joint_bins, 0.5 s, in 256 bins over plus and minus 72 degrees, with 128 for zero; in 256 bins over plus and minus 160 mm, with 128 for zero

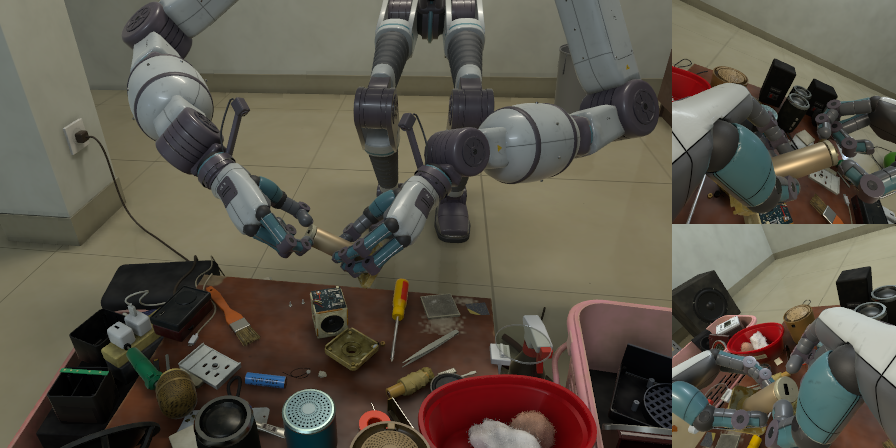R joints 71 54 -46 101 97 -33 17, 745 -148 198, -19 77 -61, 98 22 -4, 22, tips 24 28 133, 25 88 135, 9 54 93. L joints 60 26 -47 109 6 -37 94, 734 -96 168, 18 -81 -55, -98 -22 0, 24, tips 21 -34 153, 29 -80 154, 6 -78 154. Torso joints 92. Camera 1415 36 648, -83 -18 -53, -18 98 -4

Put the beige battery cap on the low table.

140 130 118 138 84 103 220 47 128 128 128 128 128 128 128 128 128 128 128 128 128 128 128 128 21 128 128 128 128 128 128 128 128 128 128
